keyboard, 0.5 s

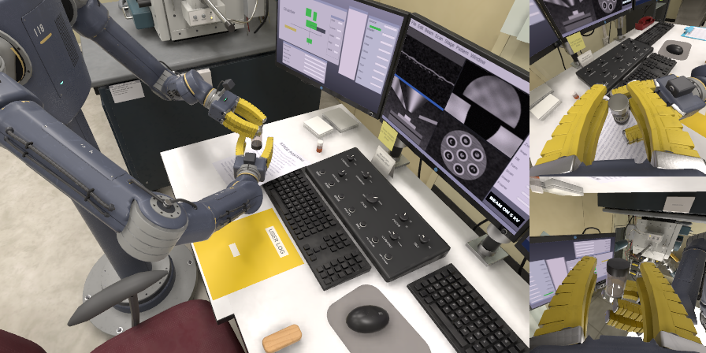R -27 718 852, 13 1 99, -99 -1 13, 67. L -18 658 845, 86 38 -36, -38 0 -92, 31. Camera 1616, 0 72 70, 100 0 0

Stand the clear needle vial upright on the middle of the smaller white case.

R> d2 f2 s53 k2 e4 j5 x1 L> d16 f3 w48 q3 x31
